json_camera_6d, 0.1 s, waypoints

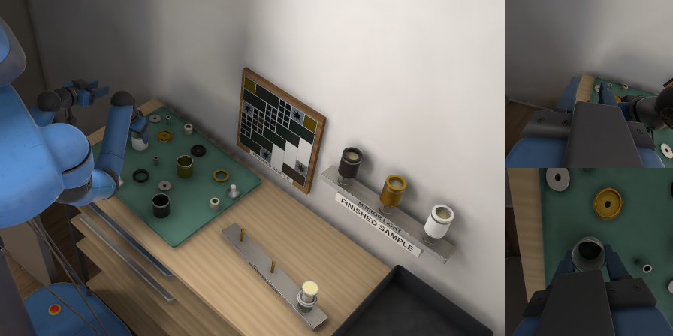R -413 -116 2150, 7 47 88, 88 39 -28, 57. L -527 -280 2044, 53 -32 79, 81 46 -35, 42. Base. Camera 1573, 8 -68 -73
{"right": {"position": [-0.413, -0.116, 2.150], "rotation": [0.475, -0.792, 0.383, 0.877, 0.393, -0.276], "gripper": 0.057}, "left": {"position": [-0.527, -0.280, 2.044], "rotation": [0.252, -0.826, -0.504, 0.813, 0.464, -0.353], "gripper": 0.042}, "base": [0.000, 0.000, 0.000]}

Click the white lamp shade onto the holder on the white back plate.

{"right": {"position": [-0.401, -0.129, 2.122], "rotation": [0.486, -0.788, 0.379, 0.872, 0.402, -0.281], "gripper": 0.044}, "left": {"position": [-0.527, -0.280, 2.044], "rotation": [0.253, -0.826, -0.504, 0.813, 0.464, -0.353], "gripper": 0.042}, "base": [0.000, 0.000, 0.000]}
